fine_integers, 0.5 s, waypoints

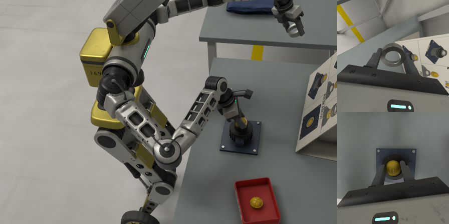R 481 -111 96, 41 10 -90, 25 -97 0, 40. L 636 284 214, 39 4 -92, 75 -60 28, 58. Base. Camera 596 -1172 1315, -24 64 -73, 97 24 -11
48053,-11133,9575,-29906,-3727,-6715,4037,63591,28413,21444,26378,13267,5601,5750,0,0,0

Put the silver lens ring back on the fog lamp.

47691,-11191,10745,-29926,-3729,-6718,5735,61816,23935,20728,26426,13758,5077,4820,5,1,1
